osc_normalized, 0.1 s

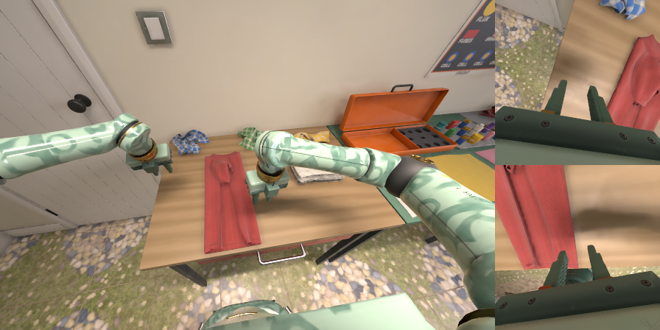R 415 -91 890, -1 9 -100, 14 -99 -9, 35. L 564 233 905, 26 3 -96, 14 -99 1, 36. Base. Head -8 48. Camera 155 -9 1347, 66 -9 -74, -14 -99 0

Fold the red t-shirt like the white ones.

[0.000, 0.000, 0.000, 0.000, 0.000, 0.000, 0.37, 0.000, 0.000, 0.000, 0.000, 0.000, 0.000, 0.34, 0.001, 0.003, 0.015, 0.000, 0.000]
